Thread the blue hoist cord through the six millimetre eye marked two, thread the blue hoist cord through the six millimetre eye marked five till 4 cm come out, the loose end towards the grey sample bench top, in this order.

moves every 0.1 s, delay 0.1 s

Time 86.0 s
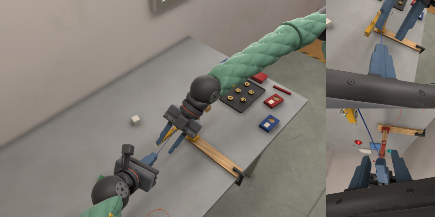C548 R500676367444569455579530446036e641620452 L493677361544546577587500451000e453624197

L502499500
hold
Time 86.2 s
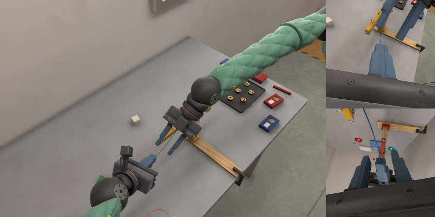C548 R500676367443568454579530446036e641620452 L493677360544547577587499451000e453624195

hold
hold
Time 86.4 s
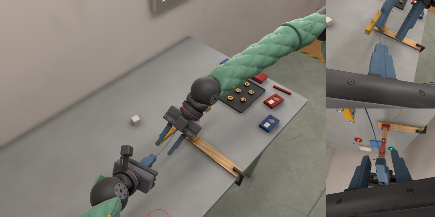C548 R500676367443568454579530446036e641620452 L493677360544547577587499451000e453624195

hold
R502499501
hold
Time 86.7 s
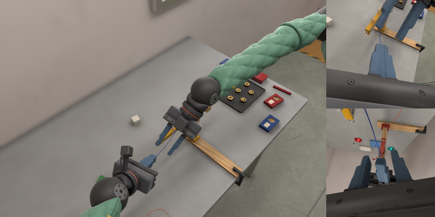C548 R500676366443568454579530446036e641620452 L493677360544547577587499451000e453624195

hold
hold
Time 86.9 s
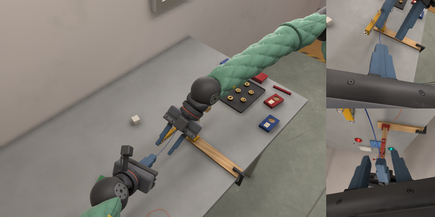C548 R500676367443568454579530446036e641620452 L493677360544547577587499451000e453624195

R500501499493500504480
R497503498486499508500
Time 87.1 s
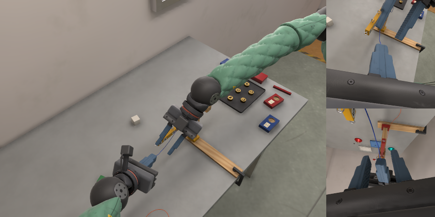C548 R500676367443568454579530446036e641620452 L493677360544547577587499451000e453624195

R496505499482499510500
R496504499484499510500
